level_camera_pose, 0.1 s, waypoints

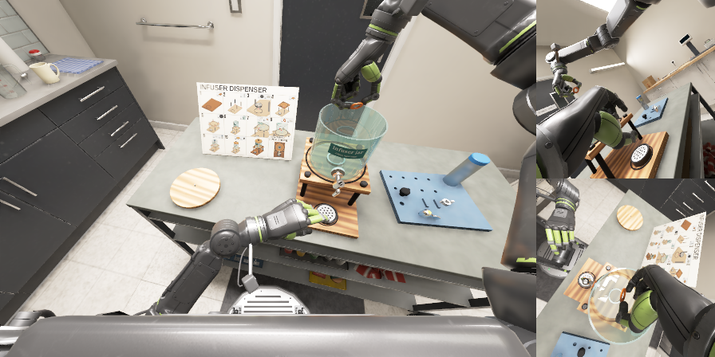R 222 243 418, 38 90 -23, -88 42 21, 10, tips 17 29 106, 18 64 108, 6 44 68, -10 41 60, -22 40 54. L 121 429 188, 76 62 21, -60 79 -16, 27, tips 15 -18 125, 16 -76 125, 6 -44 74, -10 -40 66, -21 -39 60. Base. Head 0 52. Camera 599, 0 78 62, 100 0 0
R555561355538590477412542521010t500500500i500500500m500500500r500500500l500500500 L530607297576562521440579484027t500500500i500500500m500500500r500500500l500500500 B500500500 E500500

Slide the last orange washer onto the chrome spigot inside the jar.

R557563355538590477412542521007t500501499i501497499m500500499r500500499 L531607298577559522443581485027 B500501500 E499495
